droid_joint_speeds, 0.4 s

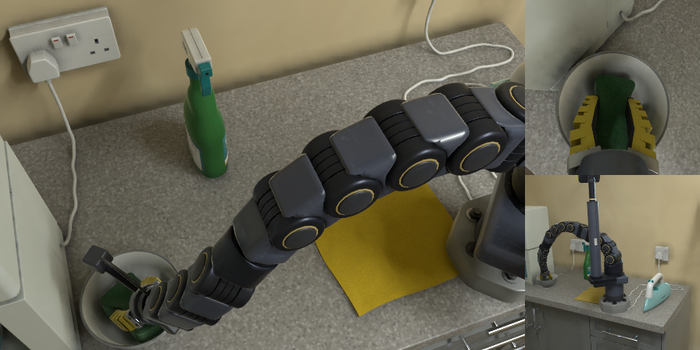R joints -52 23 4 18 -67 11 -68, 448 331 48, 56 -10 -82, -18 -98 0, 35. Camera 165 513 801, 24 -50 -83, -90 -44 0

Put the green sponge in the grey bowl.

[0.01, 0.00, 0.00, 0.00, -0.01, 0.00, 0.01, 0.20]
